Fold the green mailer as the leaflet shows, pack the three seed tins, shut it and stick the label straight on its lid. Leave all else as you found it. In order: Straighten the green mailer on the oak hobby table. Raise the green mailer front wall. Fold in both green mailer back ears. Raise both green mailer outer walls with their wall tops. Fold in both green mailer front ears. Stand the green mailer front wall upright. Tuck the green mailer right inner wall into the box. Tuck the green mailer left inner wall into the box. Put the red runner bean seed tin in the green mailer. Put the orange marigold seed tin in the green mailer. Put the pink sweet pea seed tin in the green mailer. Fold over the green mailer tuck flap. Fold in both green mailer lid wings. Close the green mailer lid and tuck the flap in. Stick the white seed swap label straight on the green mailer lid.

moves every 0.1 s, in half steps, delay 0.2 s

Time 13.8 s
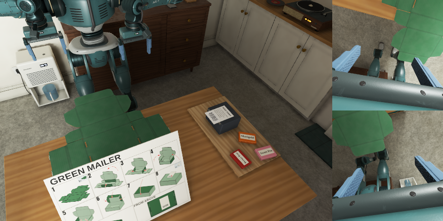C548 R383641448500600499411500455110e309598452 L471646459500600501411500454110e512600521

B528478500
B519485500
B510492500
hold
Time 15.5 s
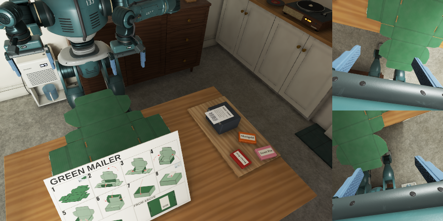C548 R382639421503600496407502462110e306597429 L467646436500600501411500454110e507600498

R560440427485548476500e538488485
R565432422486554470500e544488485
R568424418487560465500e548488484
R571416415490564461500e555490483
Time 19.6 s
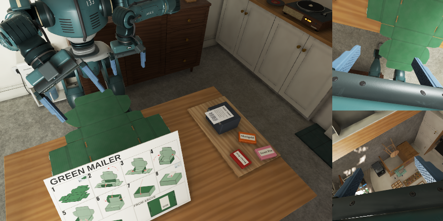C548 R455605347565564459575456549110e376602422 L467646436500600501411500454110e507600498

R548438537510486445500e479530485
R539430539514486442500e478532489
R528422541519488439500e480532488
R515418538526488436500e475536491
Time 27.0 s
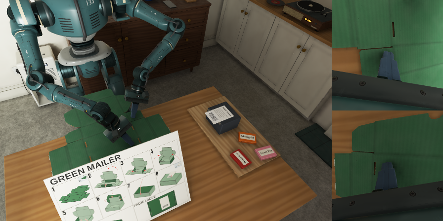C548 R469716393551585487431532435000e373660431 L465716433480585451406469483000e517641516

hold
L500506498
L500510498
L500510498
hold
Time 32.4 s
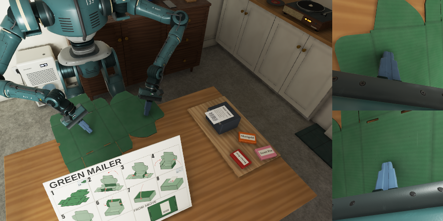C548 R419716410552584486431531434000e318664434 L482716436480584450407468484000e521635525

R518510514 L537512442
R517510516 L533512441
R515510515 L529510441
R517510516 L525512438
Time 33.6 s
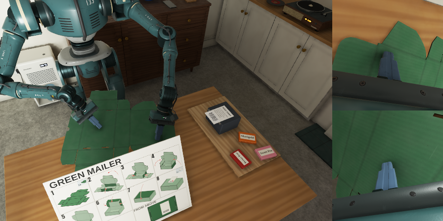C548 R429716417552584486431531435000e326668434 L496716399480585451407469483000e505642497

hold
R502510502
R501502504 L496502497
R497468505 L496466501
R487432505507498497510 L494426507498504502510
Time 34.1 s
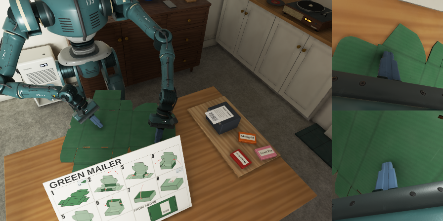C548 R430716417552584486431531435000e327669434 L496717396480585451407469483000e501643492

R457432511515498487508 L496406530495516505508
R426460521525496479509 L490414555494526509510e556460563
R411480524530494474500 L488422567494530509500
R407484524532492472512 L489424571494532511509
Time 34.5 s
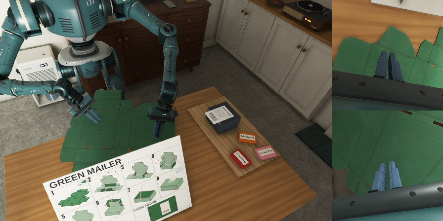C548 R426705419555583492433538436006e321665433 L495704398476584451406467488006e507637497

R406490521535492470500 L491424574492534511500
R407494515537494471505e417462554 L490426576492534511506
R413504506539494469500e445496560 L490428576494532511500
R422514500540492465504e471518551 L490428576494532511505
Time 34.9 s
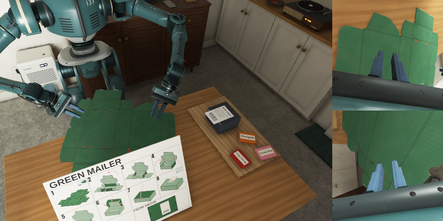C548 R406702424570570513447564445019e297654442 L493688413460579454409460512017e518631513

R430520492540492463500e494534538 L492428576494532511500
R439524487540492463504e515550524 L494428578494532511506
R463536492540492463500e543568511 L494428578494532511500
R492548500540492463503 L494430578494532511505
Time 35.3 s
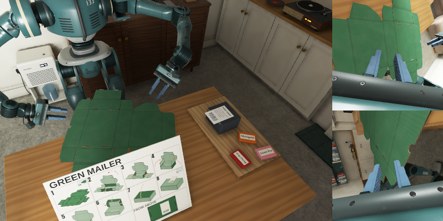C548 R388704424583544534468588466029e289656452 L491672430444573461417455534028e523628526

R526554512537492469500 L498430579494532511500
R549552518530492476500 L499430582494532511506
R539532516517494487500 L499430582494530511500
R517512508 L501434576494528509500e502482539
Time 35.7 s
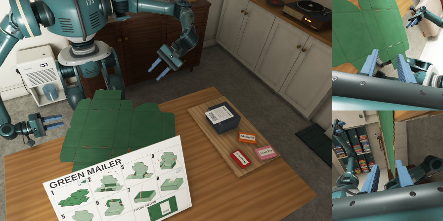C548 R385713424588509546494600493036e302672454 L490657446431567472431452553039e525625537

R502502502500500500500 L500458549497518505500
L498484518
hold
R500500498
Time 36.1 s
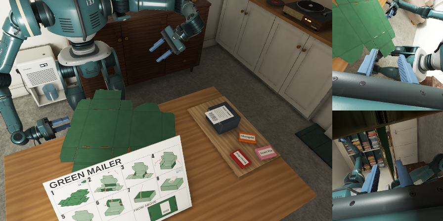C548 R390718426587500549500600500036e309677454 L491644461423562482444451567045e525622545

R504500501
R524500511
R546502524500500500488
R555502530500502500500
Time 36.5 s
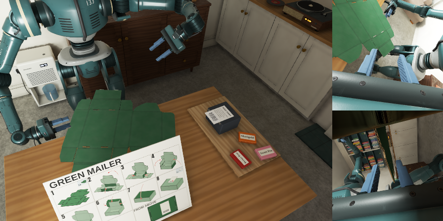C548 R390718426587500548500600500036e309678454 L490644461423562483445450567045e525622544

R552502527
R534500515
R511500504
hold
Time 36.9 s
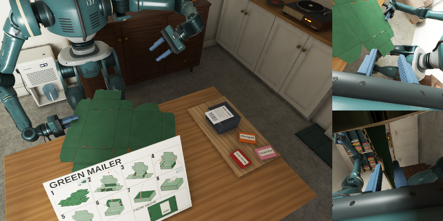C548 R401718431588500548500600500024e312680456 L490644461423561483445450567045e525622544

R500500500500500500477
hold
hold
hold
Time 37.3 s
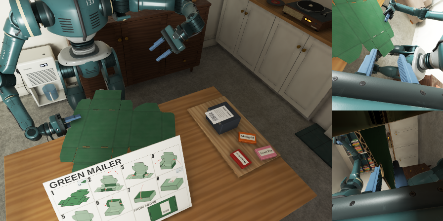C548 R402718432588500548500600500021e312681456 L490644461423561483445450567045e525622544

hold
hold
hold
hold
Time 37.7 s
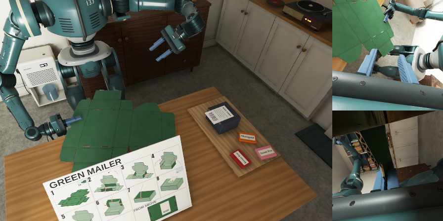C548 R402718432588500548500600500003e312681456 L490644461423561483445450567045e525622544

R497492504499500484500
R496482507500502469500
R498476510500502461500
R500476510500502461500
R502476511500504461500
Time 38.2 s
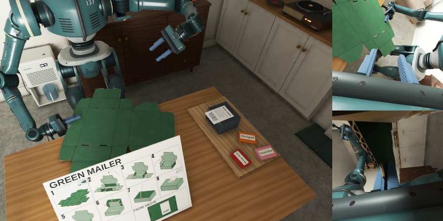C548 R402715433587487547514599500003e314683458 L490644461423561483445450567045e525622544

R501478513500506461500
R505478513498508461500
R509480514498510463500
R511482517497514465500
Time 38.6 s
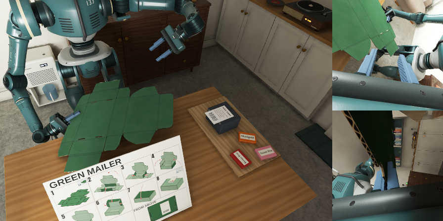C548 R402710435582463544542591499003e321687462 L490644461423561483445450567045e525622544

R513484517497516467500
R518488514494520468500
R520490512494522470500
R522494513494526472500
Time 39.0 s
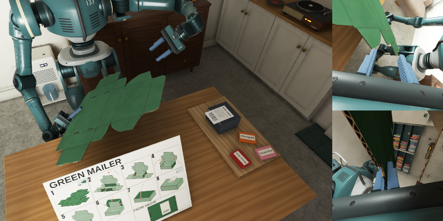C548 R405707439574443536563577491003e329692467 L490644461423561483445450567045e525622544

R526496514493528476500e545516540
R528498512492530480500e544514542
R529500508493532484500e538508534
R529504506493534486500
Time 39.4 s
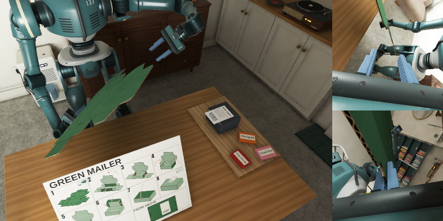C548 R410706441568431525573563473003e338695474 L490644461423561483445450567045e525622544

R530506504492536488500 L495504495
R531508500493536492500 L476518466502502502500
R531510498495536495500 L452530435505502505500
R531512496495536495500 L441538418507500506500
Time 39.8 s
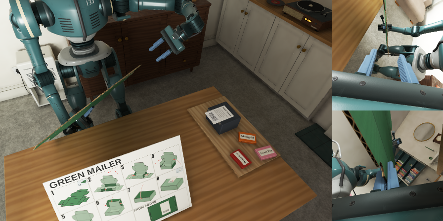C548 R416706442566425510569554451003e346697480 L490645460423561483445450567045e525622544

R529510496496534497500 L439540420505498505500
R519506498498520500500 L441538420505498505500e482514421
L444536425505500503500e478508422
R498500498498500500500 L465522452
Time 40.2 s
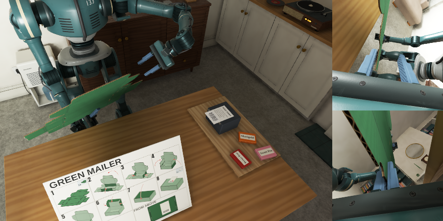C548 R423709442564424495555550433003e354697484 L477653443420559486448445565045e523626528

hold
L502500502
hold
L500500500
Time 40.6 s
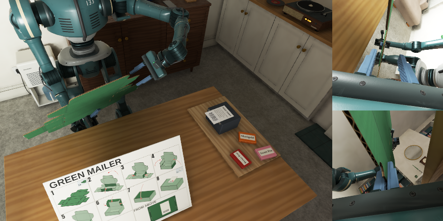C548 R423709441564424495554550433003e354697484 L471657435420558488449443564045e520627517

hold
L501508496502500502500
L498524489503500507500
L487534485505500507500
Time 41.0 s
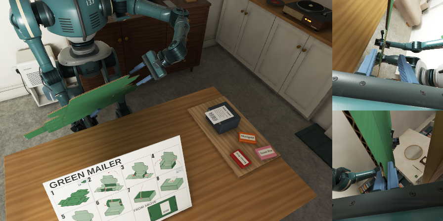C548 R423709441564424495554550433003e354697484 L471657435420558487448443564045e520627517

L470534488
L457532493500500500479
L452530494
L464524495
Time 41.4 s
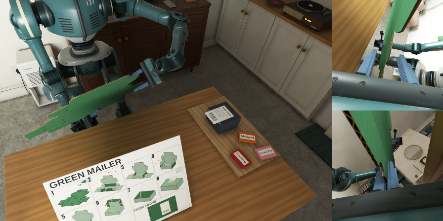C548 R423709441564424495555550433003e354697484 L466664433418556489451440563045e518631514

L484512497
hold
hold
L500500500500500500476
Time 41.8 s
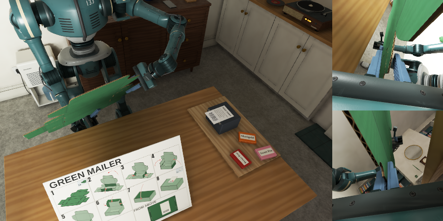C548 R423709441564424495555550433003e354697484 L460668432418556489451440563024e517634512

hold
hold
hold
hold
hold
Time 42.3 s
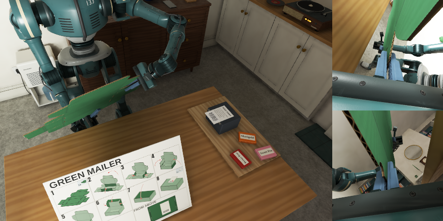C548 R423709441565424495554550433003e354697484 L460668432418556489451440563003e517634512

hold
hold
R500500502500500500531
hold
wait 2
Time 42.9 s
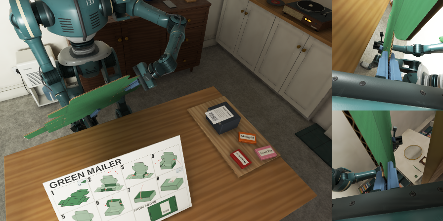C548 R423709442565424495554551433007e354697485 L460668432418556489451440563002e517634512

L500498500
hold
R488514500
R467538501
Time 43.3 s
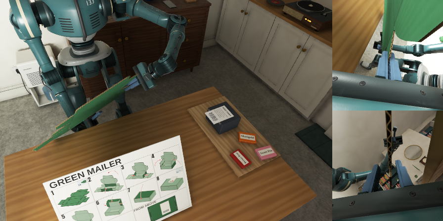C548 R423709442565424495554550433034e354697485 L460668432418556489450440563002e517634512

R453556502500502502500
R451560502495506515500
R453556502489512532503
R461548502486516546500 L505494503496502499500
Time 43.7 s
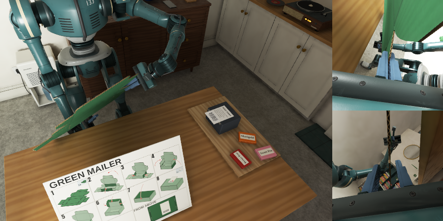C548 R415718442566425495553551432034e355696479 L460668432418556489450440563002e517634512

R469536500487516552505 L514490509493504496500
R469528493486516556500 L520488510491506494500
R464524488484516556500 L522488511491508494500
R452504478483512550500 L522486511491508494500
